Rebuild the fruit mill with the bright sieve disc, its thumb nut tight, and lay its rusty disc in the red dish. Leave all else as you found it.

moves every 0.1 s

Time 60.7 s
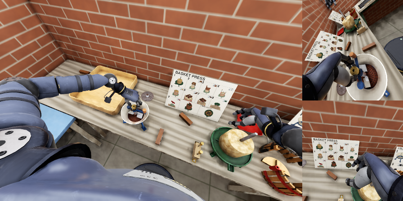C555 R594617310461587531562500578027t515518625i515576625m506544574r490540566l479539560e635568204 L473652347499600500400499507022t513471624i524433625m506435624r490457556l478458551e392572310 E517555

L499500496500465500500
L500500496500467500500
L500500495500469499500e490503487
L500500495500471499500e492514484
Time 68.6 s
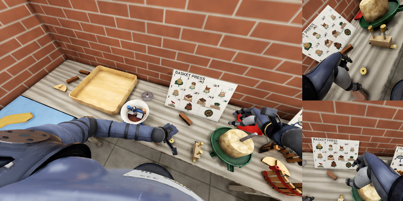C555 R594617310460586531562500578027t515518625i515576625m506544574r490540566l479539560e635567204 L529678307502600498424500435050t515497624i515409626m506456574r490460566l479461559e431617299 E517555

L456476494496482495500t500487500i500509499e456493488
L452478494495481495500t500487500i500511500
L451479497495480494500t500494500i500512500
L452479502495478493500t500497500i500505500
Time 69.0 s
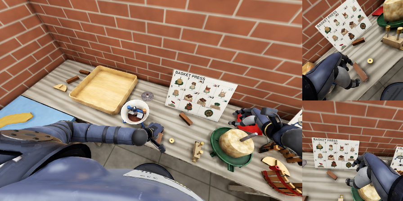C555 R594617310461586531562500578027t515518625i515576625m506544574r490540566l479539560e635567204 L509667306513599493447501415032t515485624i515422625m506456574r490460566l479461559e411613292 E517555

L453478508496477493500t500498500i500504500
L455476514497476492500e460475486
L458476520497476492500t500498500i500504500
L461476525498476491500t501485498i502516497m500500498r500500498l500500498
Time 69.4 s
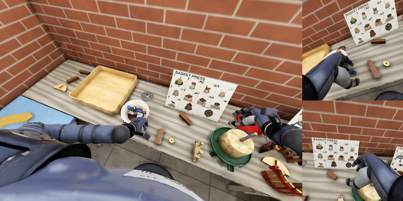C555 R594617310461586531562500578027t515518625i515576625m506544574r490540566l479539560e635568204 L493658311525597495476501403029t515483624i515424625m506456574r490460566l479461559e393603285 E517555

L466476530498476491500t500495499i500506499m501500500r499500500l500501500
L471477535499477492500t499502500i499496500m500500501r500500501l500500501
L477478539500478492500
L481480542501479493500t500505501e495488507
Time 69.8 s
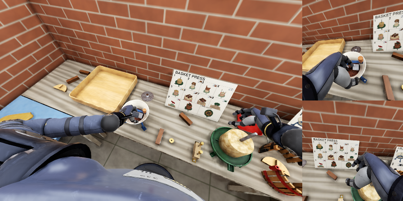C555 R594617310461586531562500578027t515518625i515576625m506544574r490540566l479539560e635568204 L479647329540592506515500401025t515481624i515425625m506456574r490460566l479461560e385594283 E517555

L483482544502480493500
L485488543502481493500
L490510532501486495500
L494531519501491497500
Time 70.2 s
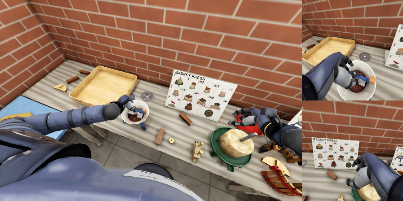C555 R594617310461587531562500578027t515518625i515576625m506544574r490540566l479539560e635568204 L473647345545588518539499408027t515482624i515425625m506456574r490460566l479461560e386593285 E517555

L497536507
L499529501
L500521499e504507498
L500514499
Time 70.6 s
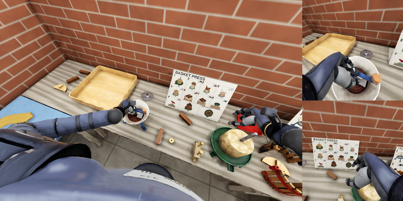C555 R594617310461587531562500578027t515518625i515576625m506544574r490540566l479539560e635568204 L473658346545587520540500409027t515482624i515425625m506456574r490460566l479461560e389599283 E517555

L500506500
hold
L500500500
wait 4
L500501500500499500500t500493500i500504501
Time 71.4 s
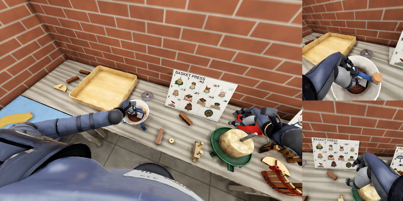C555 R594617310461587531562500578027t515518625i515576625m506544574r490540566l479539560e635567204 L473659346545587520541500409027t515482625i515425625m506456574r490460566l479461560e389599283 E517555

L500503500
Lt500494500i500505500
Lt500495500i500507500
L499500500t500496500
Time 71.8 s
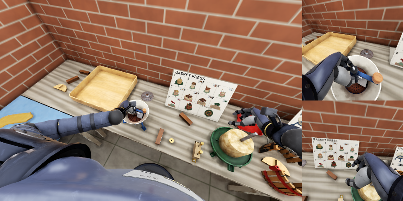C555 R594617310461586531562500578027t515518625i515576625m506544574r490540566l479539560e635567204 L473660347545587520541500409016t515474625i515431626m506456574r490460566l479461560e389600283 E517555

Lt500496500i500506500
Lt500495500i500501500
Lt500495498i501507498m500500499r500500499
Lt501488496i502515495m500500497r500500497l500500498
L500500500t501481493i503523492l501500497
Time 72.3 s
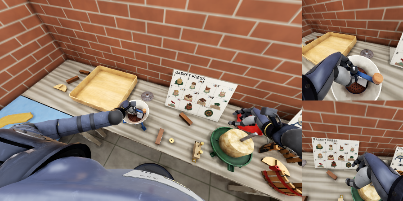C555 R594617310461586531562500578027t515518625i515576625m506544574r490540566l479539560e635567204 L473660347544587520541500409013t515472624i515434625m506456573r490460565l479461559e389600283 E517555

Lt502479493m500500497r500500497
Lm500500497r500500497l501499497
L500496500m500500497r500500497
L500491500m500500497r500500497l500500498
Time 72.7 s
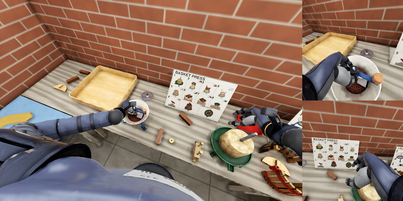C555 R594617310461586531562500578027t515518625i515576625m506544574r490540566l479539560e635567204 L473659347545587520541500409012t515472624i515434625m506456569r490460561l479460555e389600283 E517555

L500484500m500500497r500500497l500500498
L500477500
L500468500m500500497r500499498l500499498
L503464500
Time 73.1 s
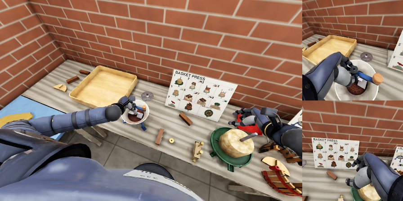C555 R594617310461587531562500578027t515518625i515576625m506544574r490540566l479539560e635567204 L473650346545587520541500409012t515472624i515434625m506456566r490460558l479460553e387596284 E517555

L518476502m500500497r500499498l500499498e511505512
L534493504e528524515
L544509505e540534513
L547519504m500499499r499498499e545535509
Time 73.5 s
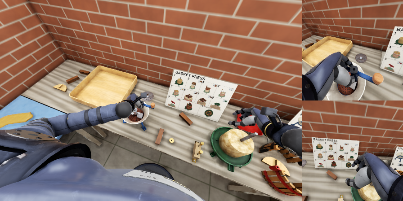C555 R594617310461587531562500578027t515518625i515576625m506544574r490540566l479539560e635568204 L488647348544587520541500409012t515472624i515434625m506456563r490459556l478459551e397604289 E517555

L547523501e546532506
L547523498e546528504
L546523495e545523501
L546523492e544520499
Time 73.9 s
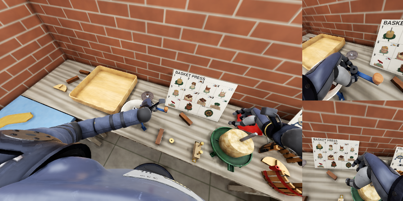C555 R594617310461587531562500578027t515518625i515576625m506544574r490540566l479539560e635568204 L509658347544587520541500409012t515472624i515434625m506455562r490457556l478458551e418617292 E517555

L545523490e543518497
L545524488e543515495
L544524484e542513492
L542523481e541511490
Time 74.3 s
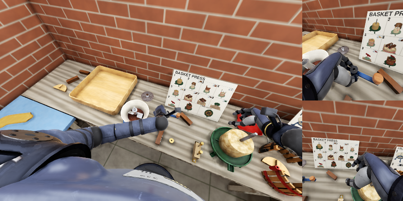C555 R594617310461587531562500578027t515518625i515576625m506544574r490540566l479539560e635567204 L528668342544587520541500409012t515472624i515434625m506455562r490457556l478458551e437624289 E517555

L541522478e540509489
L540523476e539506487
L536527477e538505486
L531532480e535503486
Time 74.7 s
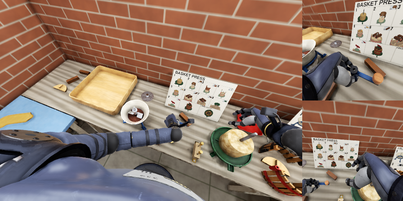C555 R594617310461587531562500578027t515518625i515576625m506544574r490540566l479539560e635567204 L545680332544587520541500409012t515472624i515434625m506455562r490457556l478458551e454627284 E517555

L519537487e527501489
L508539494e519500493
L500533499e512499497
L499522500e508498502
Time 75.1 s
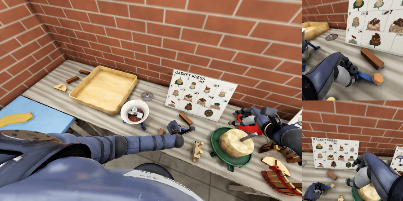C555 R594617310461587531562500578027t515518625i515576625m506544574r490540566l479539560e635568204 L549695330544587520541500409012t515472624i515434625m506455562r490457556l478458551e464627281 E517555

L499513500e505497505
L499508500e504498505
L499504500e502498503
Le501500501
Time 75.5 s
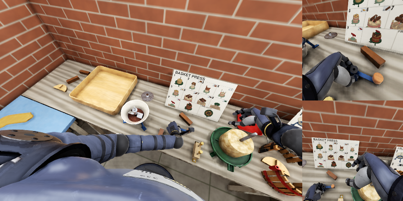C555 R594617310461586531562500578027t515518625i515576625m506544574r490540566l479539560e635568204 L549698330545587520541500409012t515471624i515434625m506455562r490457556l478458551e465626283 E517555

hold
hold
Lt501485496i503516496
L499501500t500495499i501505499e500498505
Lt500501500i500499500
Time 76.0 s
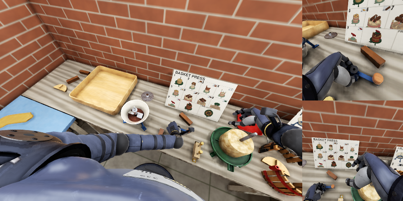C555 R594617310461586531562500578027t515518625i515576625m506544574r490540566l479539560e635568204 L549698330545587520541500409013t515472624i515433625m506455562r490457556l478458551e465626284 E517555

L499500501t500502500i499498500
L499491500t500503500i500497500
L499479500t500504500i500496500
L499467500t500508500i500493500m500501505r500502504l500501501
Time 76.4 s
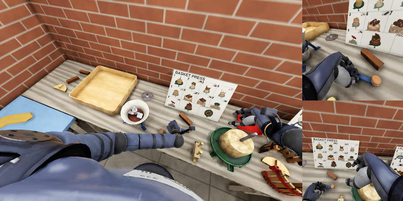C555 R594617310460586531562500578027t515518625i515576625m506544574r490540566l479539560e635568204 L549692330544587520541500409019t515476624i515429625m506455563r490457556l478458551e463626284 E517555

L496461501m500501506r500501504l501502505e484499509
L483462504m500500507r500502507l500501504e474499512
L469466508m500500506l500501503e463498512
L460471510m500500505r500499503l500500502e457497510
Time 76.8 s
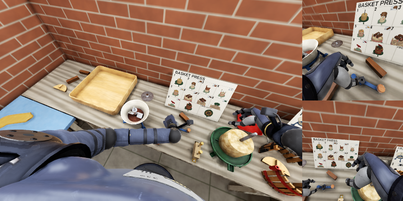C555 R594617310460586531562500578027t515518625i515576625m506544574r490540566l479539560e635567204 L540676332544587520541500409027t515482624i515424625m506456571r490460563l478460556e451625289 E517555

L456474510r500500502e455494509
L454476510500500501500m500500502r500500502l501500502e455491508
L455476510e456489507
L456476511r500500501l500500502e456486506
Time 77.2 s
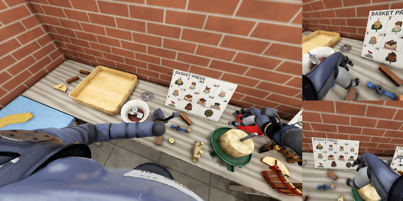C555 R594617310460586531562500578027t515518625i515576625m506544574r490540566l479539560e635567204 L520665336544588520541500409027t515482624i515424625m506456574r490459565l479461558e432621292 E517555

L456476511e457483505
L455476511l500500501e457480504
L455476510e457478503
L455476510499500501500e458474502
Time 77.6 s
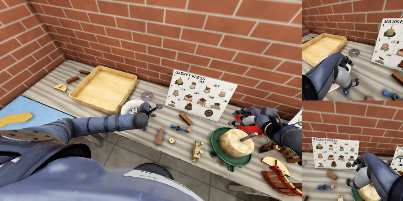C555 R594617310460586531562500578027t515518625i515576625m506544574r490540566l479539560e635567204 L500654341544588520541500409027t515482624i515424625m506456574r490459566l478461559e412613294 E517555

L456476510e459470501
L456476510e459467499
L456479510e460464496
L459495510e466468492
